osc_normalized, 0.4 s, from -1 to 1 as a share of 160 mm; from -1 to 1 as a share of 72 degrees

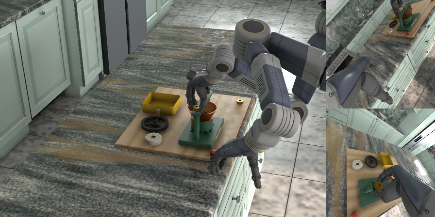R 509 -148 1043, 0 1 -100, 65 -76 0, 25, tips 15 27 125, 24 67 125, 6 68 126, -10 40 65, -22 39 59. L 369 291 1084, 0 0 -100, -82 57 0, 96, tips 15 12 123, 21 -105 124, 4 -106 125, -13 -107 122, -28 -104 102. Base. Camera 384 1392 1865, 14 -87 -47, -99 -14 -3

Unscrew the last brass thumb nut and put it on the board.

[0.003, 0.003, 0.004, -0.001, -0.002, -0.160, 0.90, 0.014, 0.133, -0.050, -0.010, -0.054, -0.023, -0.002, -0.066, -0.030, 0.000, 0.000, -0.020, 0.005, 0.000, -0.019, 0.000, 0.003, -0.001, 0.000, 0.000, 0.000, -1.00, 0.000, 0.000, 0.000, 0.000, 0.000, 0.000, 0.000, 0.000, 0.000, 0.000, 0.000, 0.000, 0.000, 0.000, 0.000, 0.000, 0.000, 0.000]
